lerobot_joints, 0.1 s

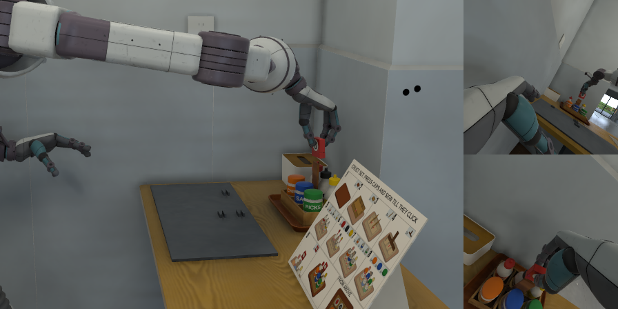R joints 94 52 -88 81 46 -68 70, 860 -446 228, 2 -8 -100, 85 -52 5, 13, tips 21 40 153, 34 72 154, 9 75 154. L joints -27 32 -7 133 85 -7 -5, 371 114 132, 35 -85 -38, -92 -25 -29, 119, tips 21 14 152, 30 -130 154, 6 -130 154. Torso joints 534. Base. Camera -663 -1641 672, 68 69 -25, 72 -70 2
{"right_j1.pos": 93.6, "right_j2.pos": 52.3, "right_j3.pos": -88.0, "right_j4.pos": 81.1, "right_j5.pos": 45.5, "right_j6.pos": -67.7, "right_j7.pos": 69.6, "right_grip.pos": 11, "right_thumb_x.pos": 20.5, "right_thumb_y.pos": 40.0, "right_thumb_z.pos": 152.9, "right_index_x.pos": 33.8, "right_index_y.pos": 71.7, "right_index_z.pos": 154.4, "right_middle_x.pos": 9.2, "right_middle_y.pos": 74.7, "right_middle_z.pos": 154.0, "left_j1.pos": -26.8, "left_j2.pos": 32.4, "left_j3.pos": -6.6, "left_j4.pos": 132.7, "left_j5.pos": 85.1, "left_j6.pos": -6.9, "left_j7.pos": -4.6, "left_grip.pos": 100, "left_thumb_x.pos": 21.4, "left_thumb_y.pos": 13.6, "left_thumb_z.pos": 151.9, "left_index_x.pos": 29.9, "left_index_y.pos": -129.7, "left_index_z.pos": 153.6, "left_middle_x.pos": 5.8, "left_middle_y.pos": -130.2, "left_middle_z.pos": 154.5, "t1.pos": 533.8, "forward.pos": 0.0, "left.pos": 0.0, "turn_left.pos": 0.0}

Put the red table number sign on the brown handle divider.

{"right_j1.pos": 93.2, "right_j2.pos": 51.4, "right_j3.pos": -89.6, "right_j4.pos": 83.5, "right_j5.pos": 38.7, "right_j6.pos": -70.7, "right_j7.pos": 73.7, "right_grip.pos": 0, "right_thumb_x.pos": 22.3, "right_thumb_y.pos": 57.0, "right_thumb_z.pos": 148.0, "right_index_x.pos": 32.1, "right_index_y.pos": 62.4, "right_index_z.pos": 150.9, "right_middle_x.pos": 8.6, "right_middle_y.pos": 68.1, "right_middle_z.pos": 151.0, "left_j1.pos": -26.8, "left_j2.pos": 32.4, "left_j3.pos": -6.6, "left_j4.pos": 132.7, "left_j5.pos": 85.1, "left_j6.pos": -7.0, "left_j7.pos": -4.5, "left_grip.pos": 100, "left_thumb_x.pos": 21.4, "left_thumb_y.pos": 13.5, "left_thumb_z.pos": 151.9, "left_index_x.pos": 29.9, "left_index_y.pos": -129.6, "left_index_z.pos": 153.6, "left_middle_x.pos": 5.8, "left_middle_y.pos": -130.1, "left_middle_z.pos": 154.5, "t1.pos": 533.9, "forward.pos": 0.0, "left.pos": -0.1, "turn_left.pos": 0.0}
